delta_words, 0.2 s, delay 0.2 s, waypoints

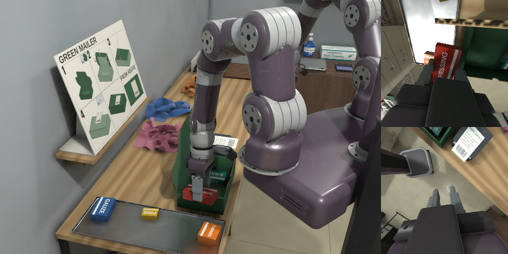R 310 596 1245, -21 97 -15, -57 0 82, 28. L 35 723 895, 0 99 -15, 39 14 91, 50. Base. Camera 841, 0 49 87, 100 0 0

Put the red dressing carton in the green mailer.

R left 1 L right 16 up 2 away 65 tipaway 5 ccw 4 tipright 1 close 8 B500501500
